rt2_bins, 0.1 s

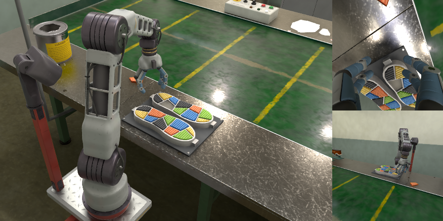R 746 136 68, -5 -10 -99, 86 -50 0, 72, tips 18 -44 147, 18 43 147, -18 43 147, -18 -43 147. Camera -170 -614 879, 63 46 -62, 60 -80 2

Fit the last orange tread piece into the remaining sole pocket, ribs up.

0 136 147 127 131 126 121 105 128 128 128 128 128 128 128 128 128 128 128 128
